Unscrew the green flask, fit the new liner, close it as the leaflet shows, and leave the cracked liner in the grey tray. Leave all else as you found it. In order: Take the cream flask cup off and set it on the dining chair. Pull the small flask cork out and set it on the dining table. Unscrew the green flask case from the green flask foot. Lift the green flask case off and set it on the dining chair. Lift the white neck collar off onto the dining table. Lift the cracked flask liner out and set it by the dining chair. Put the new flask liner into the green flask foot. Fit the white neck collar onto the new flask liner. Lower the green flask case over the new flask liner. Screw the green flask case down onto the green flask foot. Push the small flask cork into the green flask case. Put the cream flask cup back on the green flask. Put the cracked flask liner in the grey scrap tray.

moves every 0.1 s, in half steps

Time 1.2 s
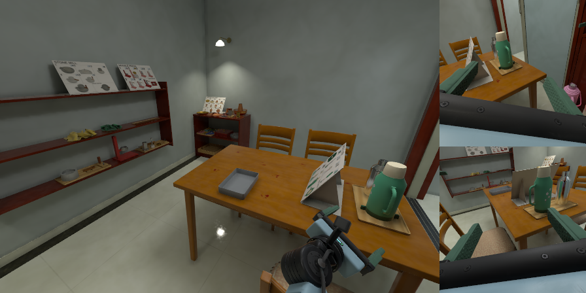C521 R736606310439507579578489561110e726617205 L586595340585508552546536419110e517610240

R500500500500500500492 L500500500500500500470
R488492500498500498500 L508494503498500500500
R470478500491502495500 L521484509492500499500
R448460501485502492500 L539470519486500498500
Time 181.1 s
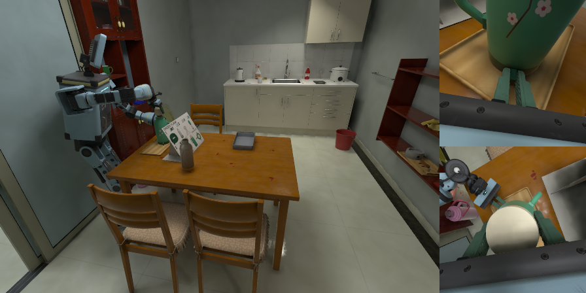C526 R365633697518591536589500455068e345572601 L360698709518547414402499479011e278645756

R500530500
R500532500
R500532500
R500526500
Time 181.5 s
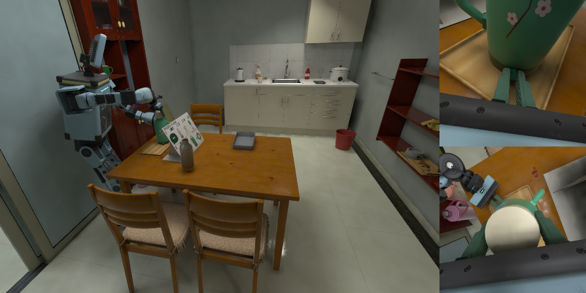C526 R365640697518591537589500455071e346576602 L360698709518547414402499479011e278645756

R502520500
R502520500
R502518500
R500518498
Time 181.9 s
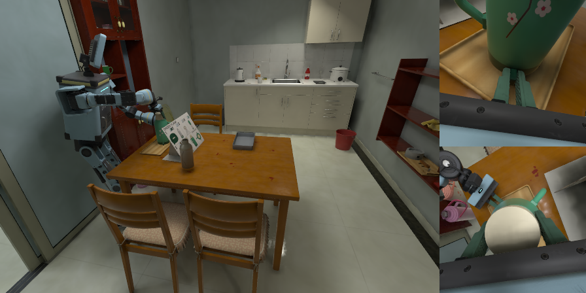C526 R365643697518591537589500455072e346578602 L360698709519547414402499479011e278645756

R502520498
R502520498
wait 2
R502516498
R502512498
R502506498
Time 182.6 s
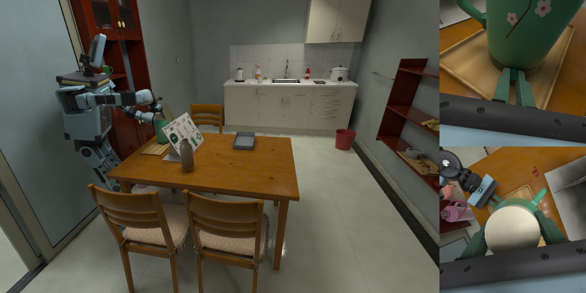C526 R365643697519591537589500455072e346578602 L360698709519547414402499479011e278645756

R502498498
R502494498
R502492498
hold
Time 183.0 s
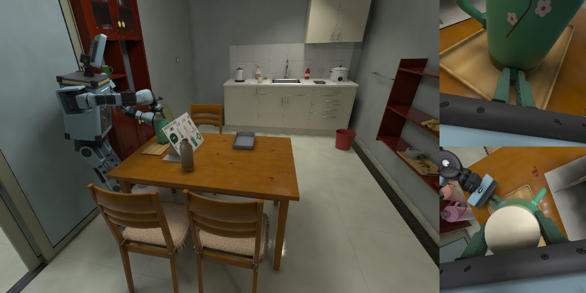C526 R365643697518591537589500455072e346578602 L360698709518547414402499479011e278645756

hold
hold
hold
R498498500
R498502500500502500521 L498504502500500498531
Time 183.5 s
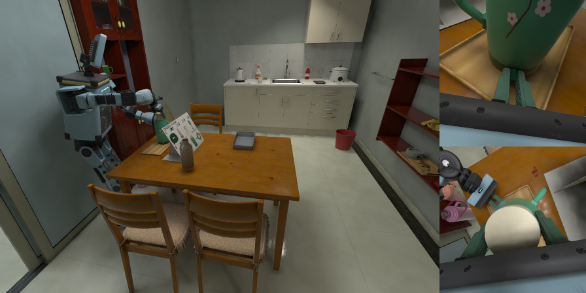C526 R366642697519591537589500455072e346578602 L360698709518547414402499479011e278645756

R500502498 L498502500
R498502498498500502500
hold
hold
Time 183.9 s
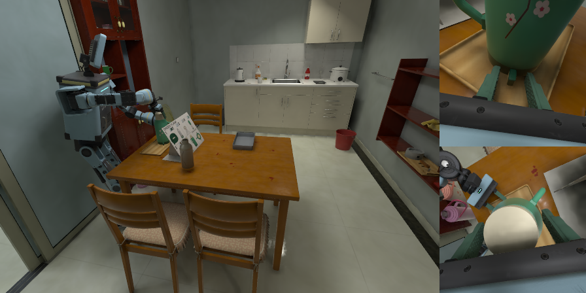C526 R365642697518591536589500455093e346578602 L360698709519547414402500479042e277645756

hold
R498498498500500500509 L500500502
R495482491 L498494512
R493458483 L494484525
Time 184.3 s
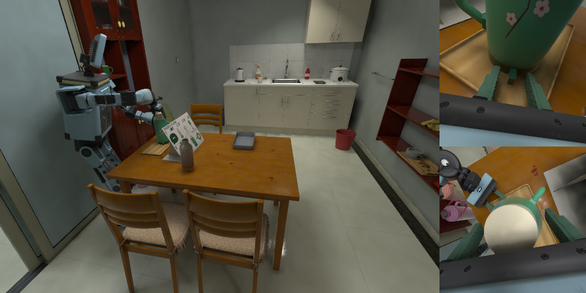C526 R365641696519591536589500455102e346577601 L360697710519547414402500479042e277645757

R489434472e498456465 L489470543
R491422456500502500476e496448453 L486458557500498498500
R511442437500508500500 L486442559
R534468418500514500500 L487430555502500500538
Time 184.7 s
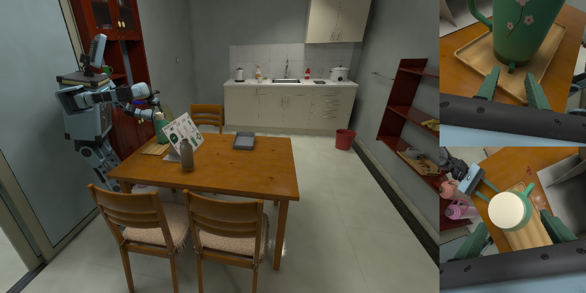C526 R365627687520591536588500452081e345568591 L357688722520547414402501478042e272643766

R552484409500516500500 L491418543
R557490404500518500500 L492412533504502501500e486476538
R557494404500520502500 L494406523506502501500
R557494404500520500500 L495402517506500501500
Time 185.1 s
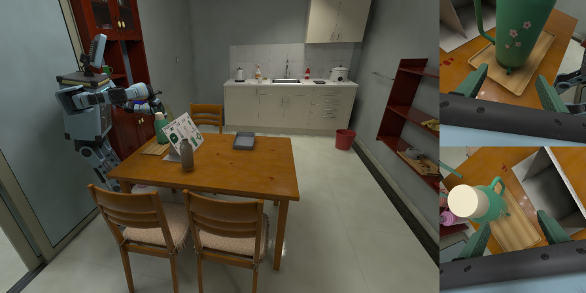C526 R376624666524591533580500440078e341567574 L355669729519550416402501478080e268637775

R557494402500520500500e476498437 L495402517508500503500
R557494404500518500500e475496443 L495404515508500503500
R557492404500518500500 L497402516506500501500
R557494404500520500500 L495404515506502501500
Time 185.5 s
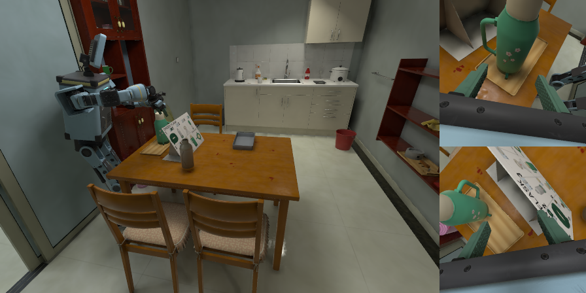C526 R389622645529591530571500429078e336568561 L354647733519555419402501478080e268629783

R557492404500520500500 L495402515508502501500
R557492404498520500500 L495406515508500503500
R557492402498520500500 L496414513506500503500
R557492404500518500500e482498475 L498430512504500501500
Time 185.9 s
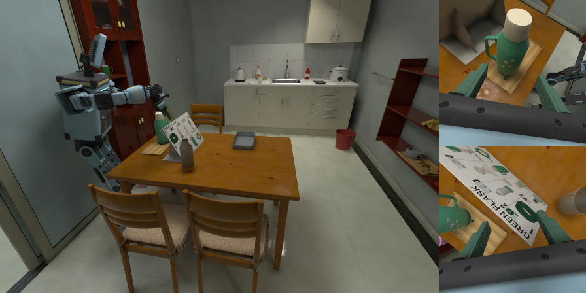C526 R402620623533591524559500419078e331569553 L354626737518560422402500478080e272620788

R557492404500518500500 L499452508504500501500
R557490404500520498500 L499472506
R557494402500520498500 L500488502
R557494404500520500500
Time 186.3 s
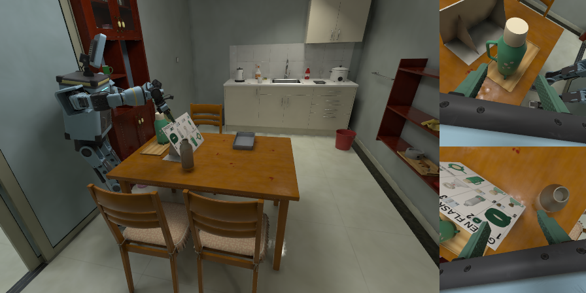C526 R414619601537591520547500412078e329569549 L353619738517562423402501478080e274616789

R554496408500520500500 L500500500
R551502411498518500500
R546522429498518498500
R541546450500518498500
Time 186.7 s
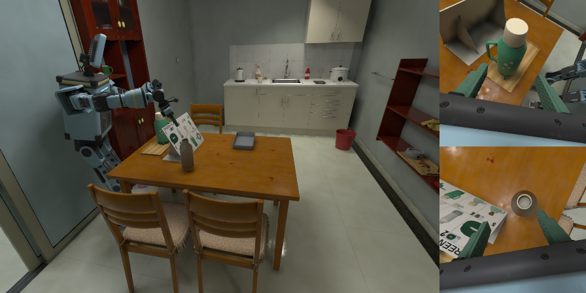C526 R425620583539591514534500406078e330571551 L353619738517562423402501478080e274616789

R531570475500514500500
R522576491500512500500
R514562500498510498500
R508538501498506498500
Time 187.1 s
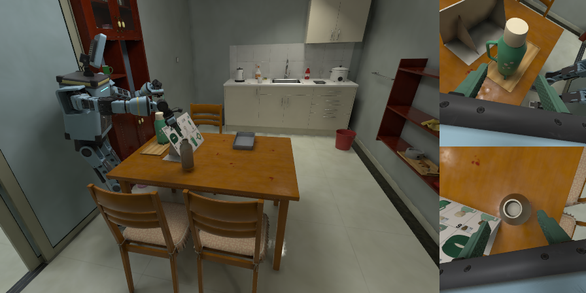C526 R431635579540591511525500403078e333578555 L353619738517562423402500478080e274616789

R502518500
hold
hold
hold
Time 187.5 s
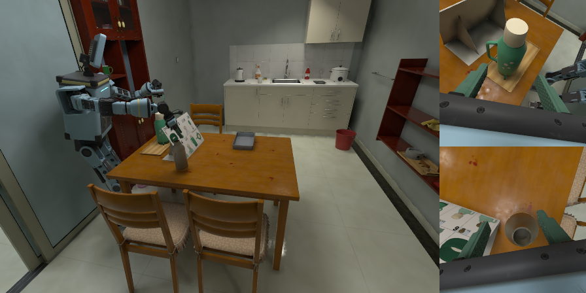C526 R431637579541591510524500403078e334579556 L353619738517562423402501478080e274616789

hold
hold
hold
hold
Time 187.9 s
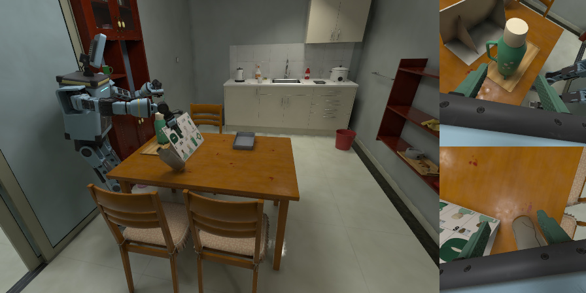C526 R431637579541591510524500403078e334579556 L353619738517562423402501478080e274616789

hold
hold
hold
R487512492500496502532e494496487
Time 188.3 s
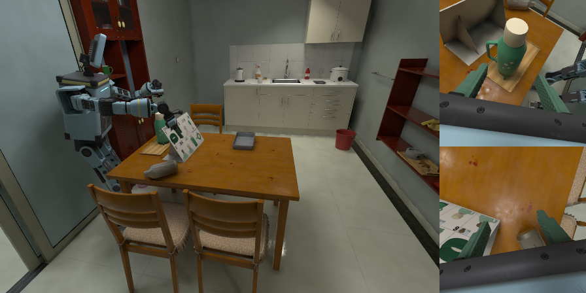C526 R431637579541591510524500403078e334579556 L353619738517561423402501478080e274616789

R470528483499494504500
R448544471497490506500
R433552462497486508500
R428562458496484510500
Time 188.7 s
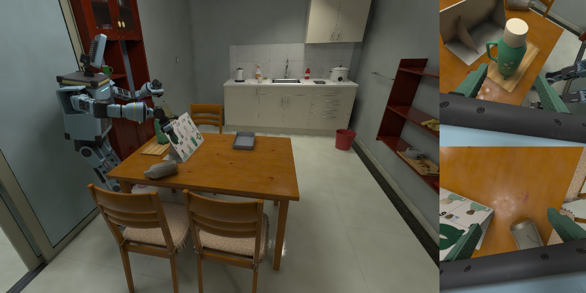C526 R420646573536593511531499405110e327580546 L353619738518561423402501478080e274616789

R428564458496484510500
R428562458496484510500
R428562458496484510500
R428562460497486508500
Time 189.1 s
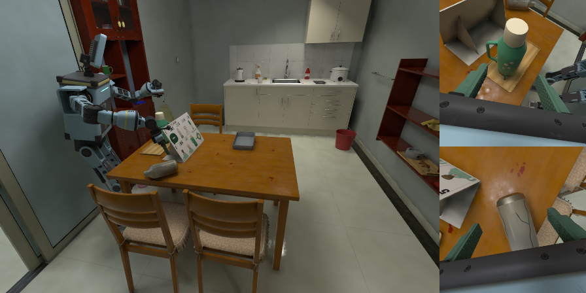C526 R404660564528595512543499410110e318584537 L353619738517561423402501478080e274616789

R430562460497486508500
R452562472499488508500
R478558486
R492538497500498502500
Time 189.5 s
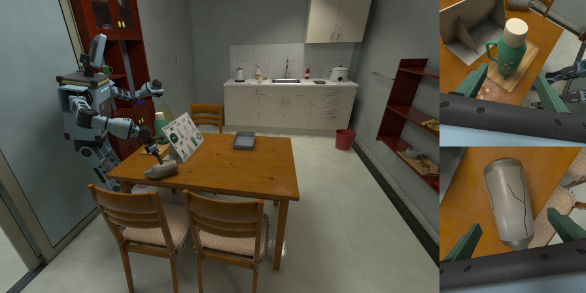C526 R393673558523596513550500413110e313588533 L353619738517561423402501478080e274616789

hold
hold
hold
R504514503
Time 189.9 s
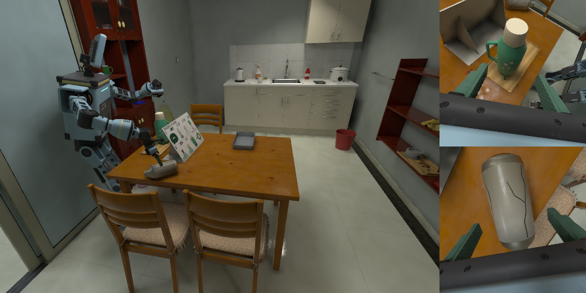C526 R393675558523597513550500413110e313589533 L353619738517562423402501478080e274616789

R507530505e516508515
R509548510
R512558512500498500500
R509556508
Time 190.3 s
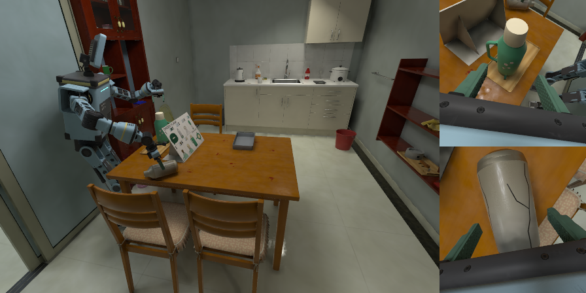C526 R395685559522597513551500414110e317593538 L353619738517562423402501478080e274616789

R509542506
R509536506
R507532505
R506524503
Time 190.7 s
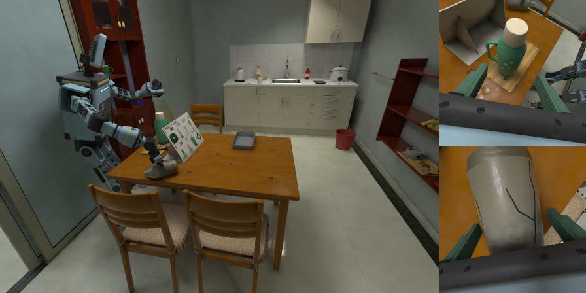C526 R397693561522597513551500414110e321598543 L353619738517562423402501478080e274616789

R504514501
hold
R500502500
R500500500500500500466
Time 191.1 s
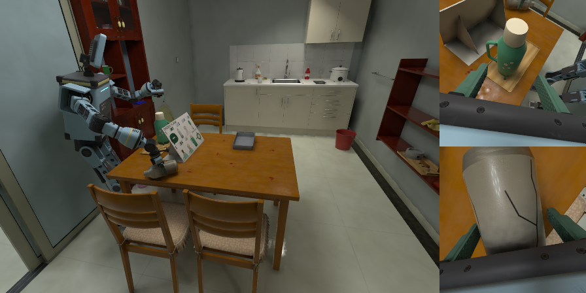C526 R397695561522597513551500414110e321600544 L353619738517562423402501478080e274616789

hold
hold
hold
R500500498
hold
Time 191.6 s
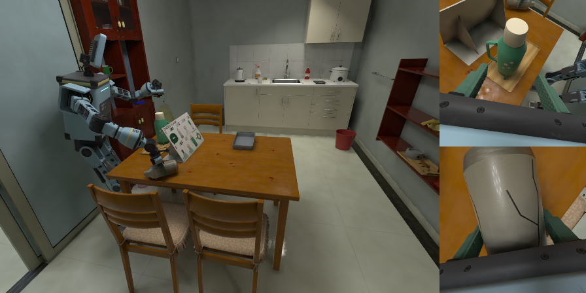C526 R397695561522597513551500414089e321600544 L353619738517561423402501478080e274616789

R500498498
R500486500
R500468500
R500438500
